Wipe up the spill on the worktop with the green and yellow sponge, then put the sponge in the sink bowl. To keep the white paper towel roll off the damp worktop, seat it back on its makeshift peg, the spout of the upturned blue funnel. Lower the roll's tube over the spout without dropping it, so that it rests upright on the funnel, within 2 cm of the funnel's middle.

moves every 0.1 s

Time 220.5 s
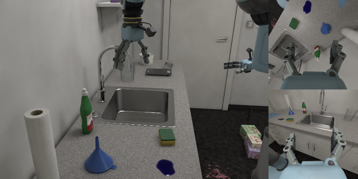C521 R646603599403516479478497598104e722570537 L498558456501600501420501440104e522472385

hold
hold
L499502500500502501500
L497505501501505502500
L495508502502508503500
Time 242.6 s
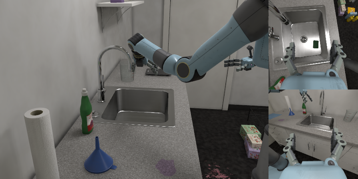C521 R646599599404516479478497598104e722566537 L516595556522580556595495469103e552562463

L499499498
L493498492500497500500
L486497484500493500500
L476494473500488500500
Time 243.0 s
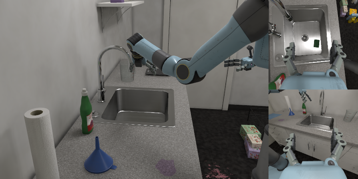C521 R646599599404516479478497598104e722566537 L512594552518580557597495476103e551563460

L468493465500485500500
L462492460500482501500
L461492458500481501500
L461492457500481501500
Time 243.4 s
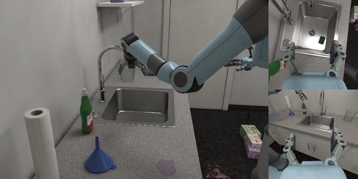C521 R646599599404516479478497598104e722566537 L499592538505580560600496497103e546566446

L461492457500481500500
L461492457499481500500
L461492457499481500500
L462492457499481501500
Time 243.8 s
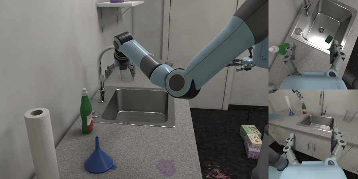C521 R646599599404516479478497598104e722566537 L483589521489581558597497524103e539565431

L463493456500480501500
L464492455500480501500
L465493454499481500500
L466493453499481500500
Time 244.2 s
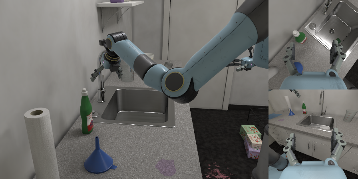C521 R646599599404516479478497598104e722566537 L466585501471581551585498552103e533561416

L467493452500481500500
L469493451500481501500
L470493450499481501500
L471493450499481500500
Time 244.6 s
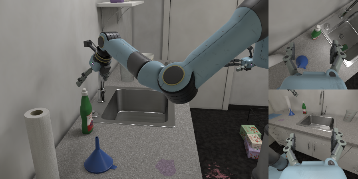C521 R646599599404516479478497598104e722566537 L453583482458581541568499573103e529553402

L471493449500480500500
L472494448500480500500
L474494447500481500500
L476493447499481500500
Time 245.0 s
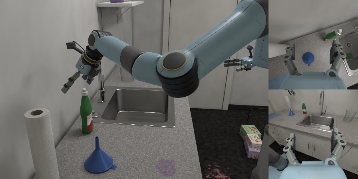C521 R646599599404516479478497598104e722566537 L442580461449581528546499589103e526543389

L476493447499481500500
L476494446500481500500
L476494446500481500500
L477494446499481500500
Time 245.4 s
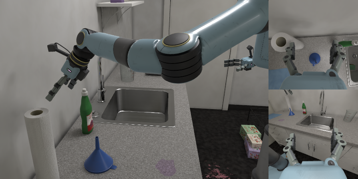C521 R646599599404516479478497598104e722566537 L433578442444581515524499597103e524530380

L477494447499481500500
L478494448500482500500
L479494451500483500500
L484495461499486500500
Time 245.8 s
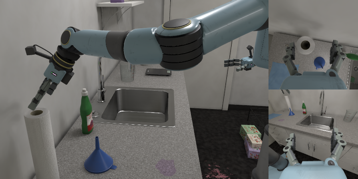C521 R646599599404516479478497598104e722566537 L424576421442581500499499600103e523522377

L489497473499490500500
L495498487
hold
hold
